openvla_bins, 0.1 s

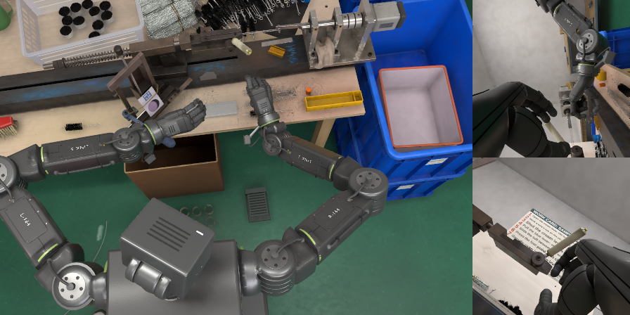R 31 -220 1266, -34 -70 63, -16 -61 -77, 11, tips 15 23 91, 15 56 91, 5 36 62, -8 34 56, -18 34 49. L -114 -125 1149, 34 -62 71, -91 -4 40, 36, tips 13 -15 105, 18 -64 105, 3 -64 105, -11 -64 102, -23 -66 92. Base. Camera 1983, -4 -34 -94

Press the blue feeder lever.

128 128 128 128 128 128 32 128 128 128 128 128 128 128 128 128 128 128 128 128 128 128 115 140 133 124 130 133 114 128 128 128 128 128 128 128 128 128 128 128 128 128 128 128 128 128 128
